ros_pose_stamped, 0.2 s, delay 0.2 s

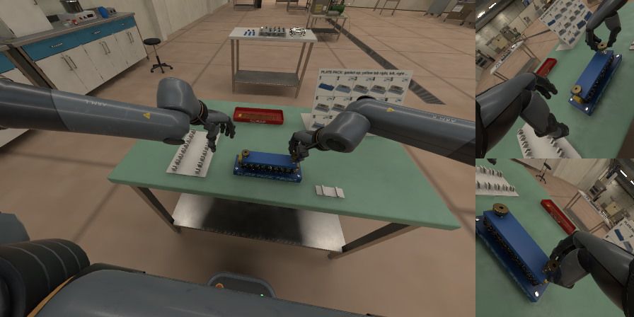R 543 -144 114, 4 -1 -100, 96 29 3, 23, tips 17 28 123, 25 68 125, 6 68 125, -14 62 121. L 516 123 174, 0 -4 -100, -89 45 -2, 70, tips 16 -3 123, 27 -90 125, 6 -90 124, -16 -90 121. Base. Camera 128 11 541, 65 9 -75, 14 -99 0
right_pose: {position: {x: 0.5428, y: -0.1438, z: 0.1141}, orientation: {x: 0.595, y: 0.803, z: 0.007, w: 0.016}}
right_gripper: {position: 0.0231}
right_thumb: {thumb_x: 0.0165, thumb_y: 0.0280, thumb_z: 0.1235}
right_index: {index_x: 0.0254, index_y: 0.0676, index_z: 0.1246}
right_middle: {middle_x: 0.0056, middle_y: 0.0676, middle_z: 0.1246}
right_ring: {ring_x: -0.0140, ring_y: 0.0624, ring_z: 0.1205}
left_pose: {position: {x: 0.5161, y: 0.1226, z: 0.1743}, orientation: {x: 0.524, y: -0.852, z: 0.018, w: 0.010}}
left_gripper: {position: 0.0697}
left_thumb: {thumb_x: 0.0164, thumb_y: -0.0033, thumb_z: 0.1233}
left_index: {index_x: 0.0275, index_y: -0.0896, index_z: 0.1248}
left_middle: {middle_x: 0.0056, middle_y: -0.0896, middle_z: 0.1244}
left_ring: {ring_x: -0.0164, ring_y: -0.0897, ring_z: 0.1208}
base: {forward: 0.0000, left: 0.0000, turn_left: 0.000}

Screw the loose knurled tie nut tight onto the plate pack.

right_pose: {position: {x: 0.5425, y: -0.1417, z: 0.1137}, orientation: {x: 0.595, y: 0.803, z: 0.007, w: 0.015}}
right_gripper: {position: 0.0085}
right_thumb: {thumb_x: 0.0185, thumb_y: 0.0437, thumb_z: 0.1191}
right_index: {index_x: 0.0244, index_y: 0.0584, index_z: 0.1223}
right_middle: {middle_x: 0.0056, middle_y: 0.0613, middle_z: 0.1225}
right_ring: {ring_x: -0.0141, ring_y: 0.0623, ring_z: 0.1206}
left_pose: {position: {x: 0.5160, y: 0.1226, z: 0.1743}, orientation: {x: 0.524, y: -0.852, z: 0.018, w: 0.010}}
left_gripper: {position: 0.0703}
left_thumb: {thumb_x: 0.0165, thumb_y: -0.0030, thumb_z: 0.1233}
left_index: {index_x: 0.0270, index_y: -0.0898, index_z: 0.1248}
left_middle: {middle_x: 0.0056, middle_y: -0.0898, middle_z: 0.1244}
left_ring: {ring_x: -0.0160, ring_y: -0.0899, ring_z: 0.1208}
